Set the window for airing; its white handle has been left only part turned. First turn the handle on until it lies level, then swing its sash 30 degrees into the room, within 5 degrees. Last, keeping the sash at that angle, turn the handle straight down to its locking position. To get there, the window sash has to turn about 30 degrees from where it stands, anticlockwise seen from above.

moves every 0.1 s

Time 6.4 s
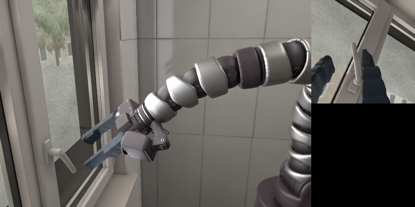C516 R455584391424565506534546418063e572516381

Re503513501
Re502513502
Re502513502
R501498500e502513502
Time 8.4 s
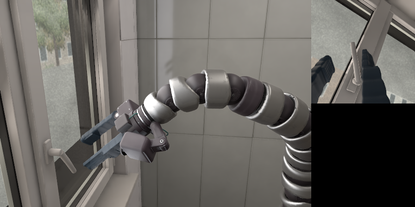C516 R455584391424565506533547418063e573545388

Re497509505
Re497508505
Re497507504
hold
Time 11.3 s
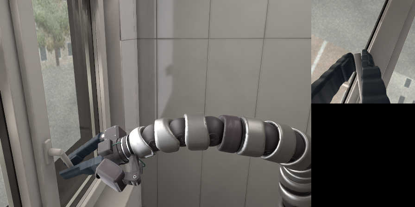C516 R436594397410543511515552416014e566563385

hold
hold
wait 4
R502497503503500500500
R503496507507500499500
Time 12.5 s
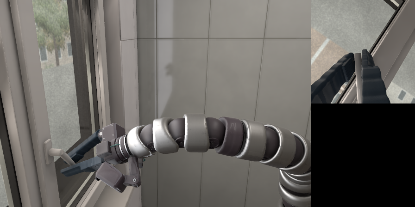C516 R436593400412544520517568429013e565565383

R504481520521500498500
R504480519521500498500
R504479516520500498500
R504478515520499498500
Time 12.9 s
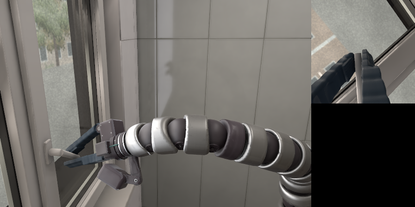C516 R437589405414541532521584450013e563567381

R503477514520499498500
R503476513520500498500
R503476511520500498500
R503475510520499498500
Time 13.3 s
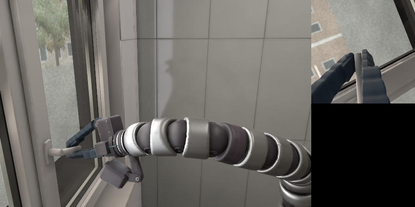C516 R438584409416534542525593473013e562569380

R502474509520499498500
R502474507520499498500
R502477505516499499500
R502480504512499499500
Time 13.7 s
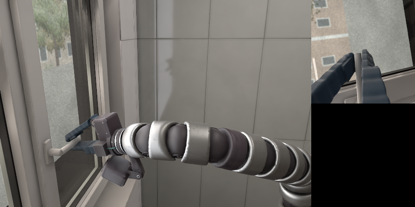C516 R438578411417527549528596496013e561571379

R502483503509499500500
hold
hold
R501485501506499500500
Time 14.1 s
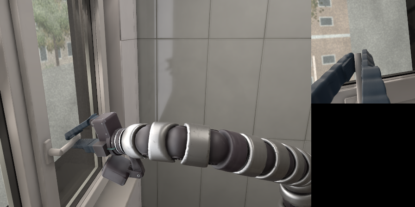C516 R438577411417525551529596501013e560572378

R501484500508499500500
R501485500507499500500
hold
hold
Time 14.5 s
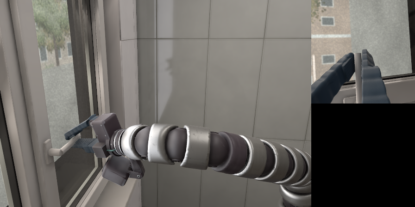C516 R438577411418523552530595505013e560573378

R506493499497497501500
R511500499490496502500e516494494
R521501498489495503500e526494490
R529501500492496502500e533492489
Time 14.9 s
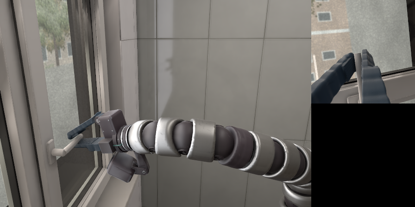C516 R441577410413526543527596498014e567570376

R533501501494495501500e538487494
R536501502496494500500e540483500
R537501504496494499500e540482506
R540501506497494498500
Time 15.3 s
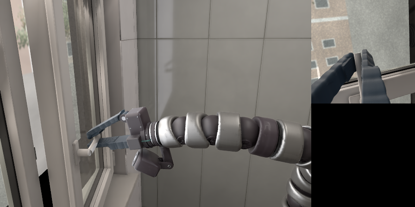C516 R454577409408525529526596500014e585562377

R544501509497492498500
R547502511497491498500
R548503513497490498500
R544504513497491498500
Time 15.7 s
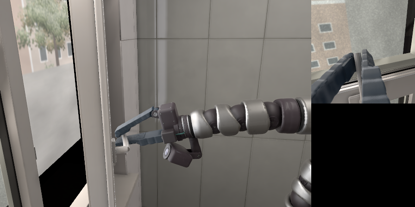C516 R473576413404525511526596505013e607551398

R537505513496492497500
R528505510497494497500
R518505507497497497500
R509505503
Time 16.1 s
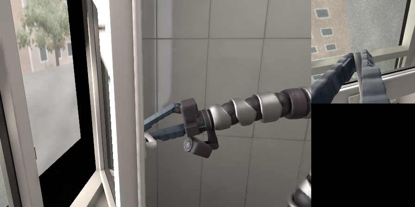C516 R486576417403526498525596508013e621549418

R503505501497502498500
R501505500497502498500
hold
R501505499
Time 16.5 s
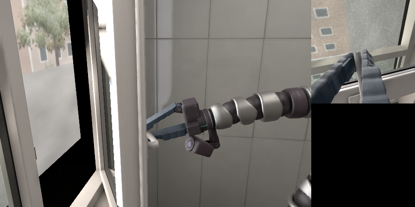C516 R486576418403526498526596508013e621549419

R501507499495502497500
R502510498492501496500
R502515497487501494500
R503520495482501491500
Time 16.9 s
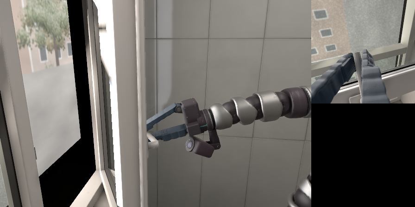C516 R487577417404528497528596501014e621549420

R503522493480501490500
R503522492479501491500
R504522490479500490500
R505522489479500489500e493501509
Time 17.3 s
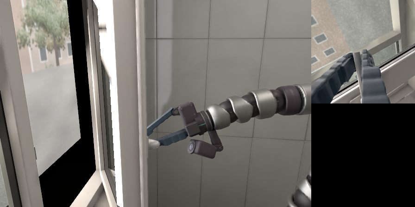C516 R488583416407535488537590476014e620549426

R505521487480500490500e493501508
R505520486480500490500
R506519484479500490500
R506518483479500490500
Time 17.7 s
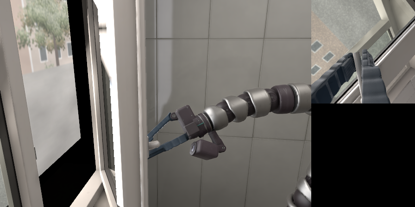C516 R489588412411540478545577454014e618550431

R507517481480499490500
R507516480480499490500
R508514479480499490500
R508513478480499490500
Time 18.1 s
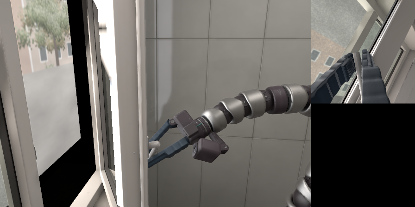C516 R491592407415541468552557436014e617552436

R508512477480499490500
R509510477480499490500
R509509476481499490500
R509507476481499491500
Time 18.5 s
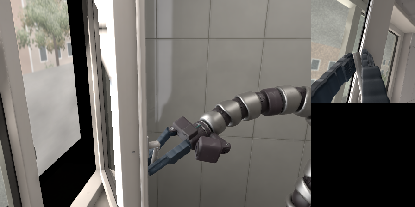C516 R493595402419540456557532424014e615554441

R509506475481498491500e493507510
R509504475481498491500
R509503475480498491500
R509501474480498491500
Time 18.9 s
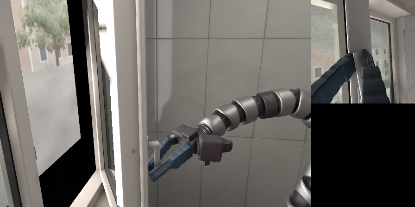C516 R495595396423534447558506419014e614557446

R509500476482498492500
R508500478485498493500
R508500480489497494500
hold
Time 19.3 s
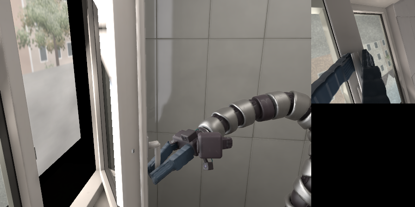C516 R496594393425529441558487420017e613560450

hold
hold
R507502484
hold
R508502482
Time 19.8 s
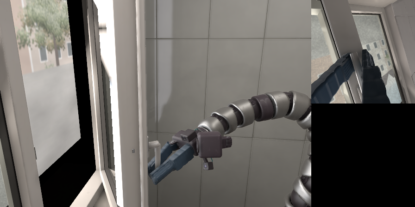C516 R496594393425529440558486420017e613560450

R508502480
R508502480497498498500
hold
hold
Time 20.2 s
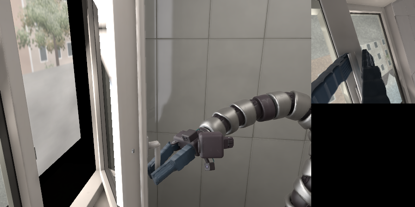C516 R497594392425529441558486420021e614560449

hold
R506502482
hold
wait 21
R504501491499499499500
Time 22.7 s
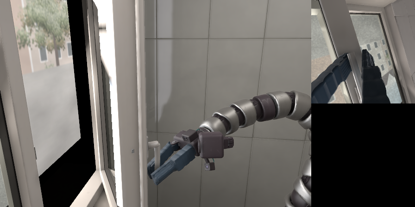C516 R497594392425529441558486420022e614560449

R503499497499500500510
R504498497
R501498500
R497499504
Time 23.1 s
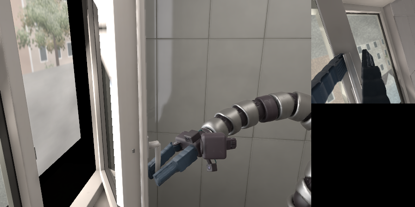C516 R498594390425529441558486420033e614561449

R499499504500500500507
R505497504
R513495505500500500513
R521492510
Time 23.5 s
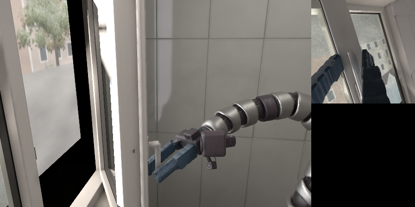C516 R500593393425529441558486420050e617561450

R527489515500500500517e529497493
R528486519e530496492
R527487519500499499518e527497494
R521490517e519499497
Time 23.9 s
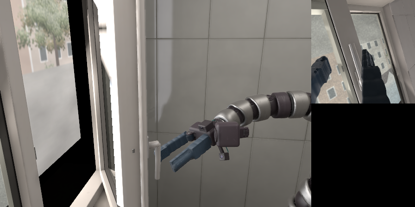C516 R511589401424529441557486419076e630560447

R513493511e511499498
R507497505
hold
R500499500
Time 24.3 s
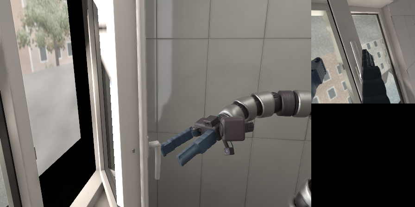C516 R515587404425529441558485420081e633560446

hold
hold
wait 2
R500500500
hold
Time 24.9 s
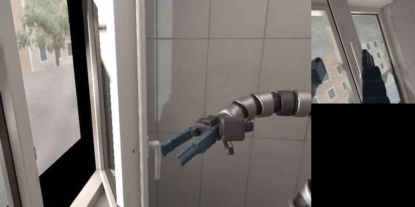C516 R515587404425529441558485420081e633560447

hold
hold
hold
hold
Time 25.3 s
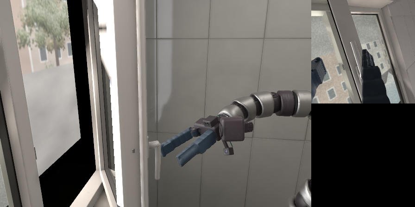C516 R515587404425529441558485420081e633560447

hold
hold
hold
hold
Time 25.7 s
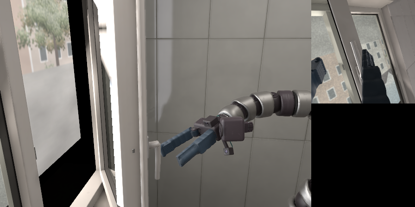C516 R515587404425529441558485420081e633560447

done
